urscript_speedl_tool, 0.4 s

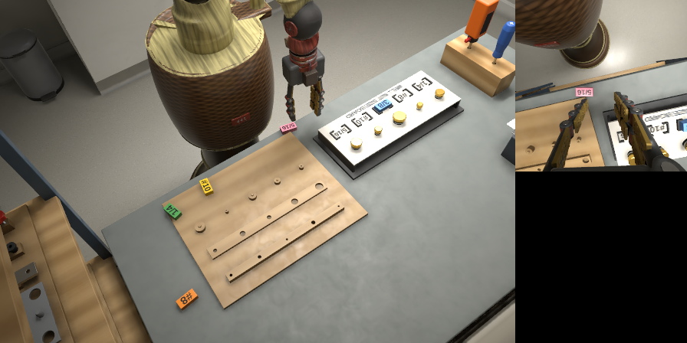R 46 817 775, 1 100 0, 93 -1 37, 55. Base. Camera 891, -8 81 58, 100 9 0

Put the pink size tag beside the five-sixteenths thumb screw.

speedl(in_tool([0.027, -0.090, 0.042, 0.00, 0.01, 0.08]), a=5)
rq_move(149)
set_base([0.000, 0.000, 0.000])
